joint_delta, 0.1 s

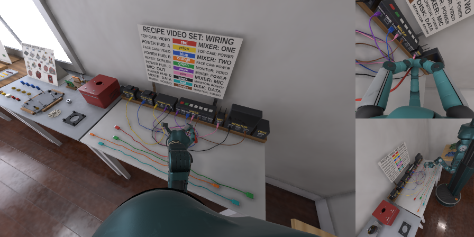R joints 23 -4 146 13 -87 72, 446 -196 208, 61 -72 -35, -56 -69 45, 0, tips 0 -8 151, 4 2 150, -8 4 151. Torso joints 693. Base. Head -18 50. Camera 103 -23 734, 62 -20 -76, -30 -95 0

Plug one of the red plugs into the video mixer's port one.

R439509500375494603500t500509495i491495494m510494494 B500500500
